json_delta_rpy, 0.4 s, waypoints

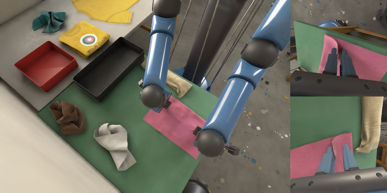R 443 30 833, -47 0 -88, -88 -1 47, 23. L 464 246 831, -47 0 -88, 88 0 -47, 13. Base. Camera 763 158 1503, -38 -28 -88, -60 80 1

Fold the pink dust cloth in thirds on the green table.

{"right": {"position": {"x": 7.3, "y": -0.8, "z": 7.6}, "rotation": {"roll": 0.1, "pitch": -0.4, "yaw": -0.5}, "grip": 0.34}, "left": {"position": {"x": 5.3, "y": 0.6, "z": 6.0}, "rotation": {"roll": 0.1, "pitch": -0.9, "yaw": 0.0}, "grip": 0.31}, "base": {"forward": 0.1, "left": 0.0, "turn_left": 0.0}}
